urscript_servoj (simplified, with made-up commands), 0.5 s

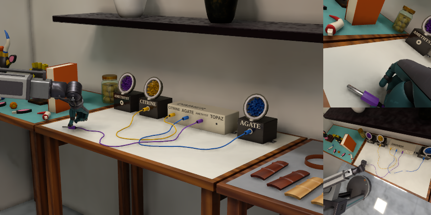R joints 60 83 62 39 -82 -70, 414 -392 18, -4 22 -97, 99 16 0, 20, tips 16 20 106, 17 75 105, 6 37 87, -8 32 78, -18 32 70. Torso joints 695. Base. Camera -1527 -1672 674, 89 38 -24, 39 -92 -1
servoj([1.0551, 1.4510, 0.062, 0.6814, -1.4370, -1.2280])
rq_move(199)
set_thumb([0.016, 0.020, 0.106])
set_index([0.017, 0.075, 0.105])
set_middle([0.006, 0.037, 0.087])
set_ring([-0.008, 0.032, 0.078])
set_little([-0.018, 0.032, 0.070])
set_torso([0.695])
set_base([0.000, 0.000, 0.0000])

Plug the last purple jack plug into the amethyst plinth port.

servoj([1.0585, 1.4169, 0.064, 0.6846, -1.4128, -1.2524])
rq_move(222)
set_thumb([0.018, 0.026, 0.104])
set_index([0.018, 0.068, 0.105])
set_little([-0.018, 0.033, 0.070])
set_base([0.000, 0.000, -0.0001])
